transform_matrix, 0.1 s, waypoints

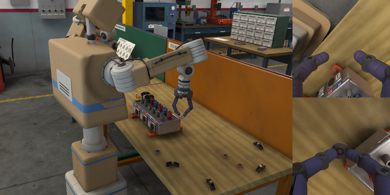R 413 -179 167, -1 0 -100, -59 81 0, 12, tips 0 -15 146, 0 14 146. L 285 352 202, 0 0 -100, 81 59 0, 37, tips 0 27 146, 0 -26 146. Base. Camera -455 -1112 750, 53 77 -37, 83 -56 3
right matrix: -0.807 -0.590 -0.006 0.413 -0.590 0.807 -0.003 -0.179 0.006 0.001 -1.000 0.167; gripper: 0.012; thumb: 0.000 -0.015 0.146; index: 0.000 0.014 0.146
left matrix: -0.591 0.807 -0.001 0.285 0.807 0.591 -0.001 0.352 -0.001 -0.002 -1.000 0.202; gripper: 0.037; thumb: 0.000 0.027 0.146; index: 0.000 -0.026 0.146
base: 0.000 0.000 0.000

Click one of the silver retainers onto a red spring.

right matrix: -0.802 -0.598 0.009 0.430 -0.598 0.802 0.005 -0.082 -0.010 -0.002 -1.000 0.187; gripper: 0.000; thumb: 0.000 -0.004 0.141; index: 0.000 -0.002 0.139
left matrix: -0.591 0.807 -0.001 0.285 0.807 0.591 -0.003 0.352 -0.002 -0.003 -1.000 0.201; gripper: 0.036; thumb: 0.000 0.026 0.146; index: 0.000 -0.025 0.146
